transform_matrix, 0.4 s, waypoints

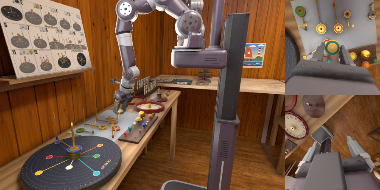R 177 -447 297, 0 0 -100, -47 -88 0, 94. L 391 225 114, 38 -15 -91, -37 -93 0, 48. Base. Camera -37 1040 426, 33 -91 -24, -94 -34 0
right matrix: 0.881 -0.473 -0.001 0.177 -0.473 -0.881 0.002 -0.447 -0.002 -0.001 -1.000 0.297; gripper: 0.094
left matrix: 0.848 -0.369 0.381 0.391 -0.337 -0.929 -0.151 0.225 0.409 0.000 -0.912 0.114; gripper: 0.048
base: 0.000 0.000 0.000

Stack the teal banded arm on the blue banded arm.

right matrix: 0.881 -0.473 -0.002 0.177 -0.473 -0.881 0.002 -0.446 -0.003 -0.001 -1.000 0.297
left matrix: 0.912 -0.072 0.403 0.398 -0.068 -0.997 -0.024 0.362 0.404 -0.005 -0.915 0.159; gripper: 0.038
